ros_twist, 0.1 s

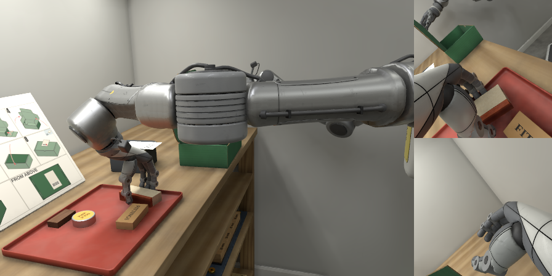R 862 -258 1039, 37 89 -27, 92 -38 0, 37, tips 14 25 134, 25 77 135, 6 78 135, -11 78 131. L 678 368 878, 0 -2 -100, -6 100 -2, 58, tips 13 -14 134, 25 -88 135, 6 -88 135, -11 -88 131. Base. Camera 87 921 1226, 55 -79 -26, -83 -56 -4

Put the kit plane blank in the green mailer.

right_twist: {linear: {x: 0.000, y: 0.000, z: 0.000}, angular: {x: 0.00, y: 0.00, z: 0.00}}
right_gripper: {position: 0.036}
right_thumb: {thumb_x: 0.000, thumb_y: 0.000, thumb_z: 0.000}
right_index: {index_x: 0.000, index_y: 0.000, index_z: 0.000}
right_middle: {middle_x: 0.000, middle_y: 0.000, middle_z: 0.000}
right_ring: {ring_x: 0.000, ring_y: 0.000, ring_z: 0.000}
left_twist: {linear: {x: -0.006, y: -0.007, z: -0.012}, angular: {x: 0.00, y: 0.00, z: 0.00}}
left_gripper: {position: 0.046}
left_thumb: {thumb_x: 0.000, thumb_y: -0.040, thumb_z: 0.000}
left_index: {index_x: 0.000, index_y: 0.030, index_z: 0.000}
left_middle: {middle_x: 0.000, middle_y: 0.040, middle_z: 0.000}
left_ring: {ring_x: 0.000, ring_y: 0.040, ring_z: 0.000}
cmd_vel: {linear: {x: 0.000, y: 0.000}, angular: {z: 0.00}}
